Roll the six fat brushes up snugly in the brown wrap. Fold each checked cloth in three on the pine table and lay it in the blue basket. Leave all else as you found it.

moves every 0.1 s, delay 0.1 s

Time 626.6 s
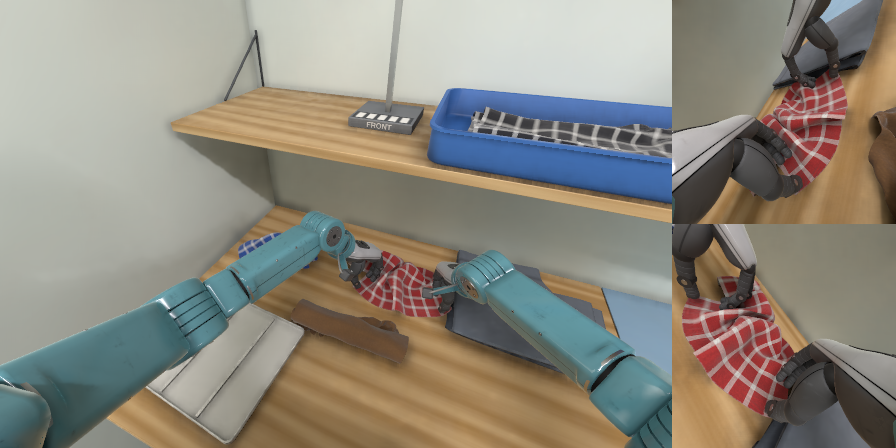C537 R565642365501600502510498599030t515525624i521569625m504570625e582578271 L523642380502600501418502443028t515474624i521432625m504432625e454590314 E523537

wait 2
L500500500
hold
R500501500 L500502500
R500502500t499499500 L500503500
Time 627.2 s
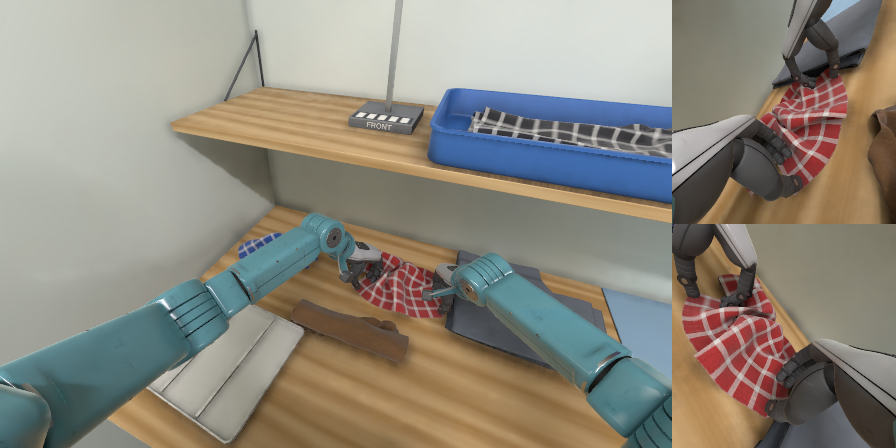C537 R565642365501600502510498599030t516525624i521569625m504570625e582578271 L523643380502600501418502443028t515474624i521432625m504432625e454590314 E523537

R500503500 L500504500
L500504500
R501502500 L500505500
R501503501
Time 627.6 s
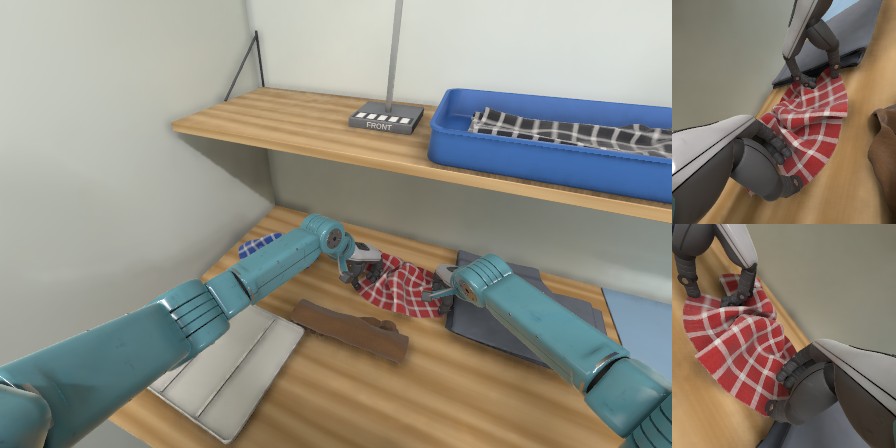C537 R565643365501600502510498599030t515525624i521569625m504570625e582579271 L523643380502600501418502443029t515475624i521432625m504432625e454590314 E523537

Rt499499501
R501503500
R501504500
R501504500t499499500
